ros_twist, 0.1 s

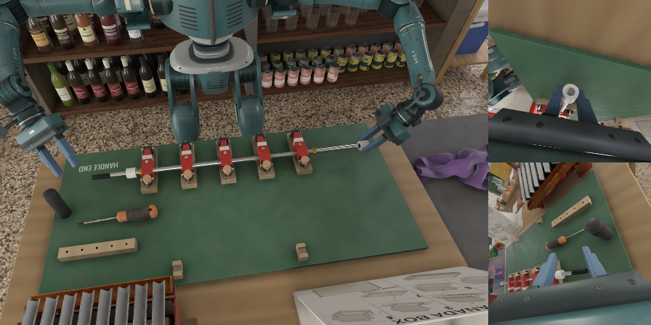R 473 -403 963, 60 41 -69, -1 -86 -52, 49. L 436 406 868, 1 -61 -80, 100 0 0, 26. Base. Camera 1060 -48 1655, -61 9 -79, 15 99 0

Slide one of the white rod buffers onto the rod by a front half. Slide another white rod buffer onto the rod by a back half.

right_twist: {linear: {x: 0.025, y: -0.083, z: 0.000}, angular: {x: -0.42, y: -0.90, z: 0.65}}
right_gripper: {position: 0.049}
left_twist: {linear: {x: 0.000, y: 0.000, z: 0.000}, angular: {x: 0.00, y: 0.00, z: 0.00}}
left_gripper: {position: 0.001}
cmd_vel: {linear: {x: 0.000, y: 0.000}, angular: {z: 0.00}}
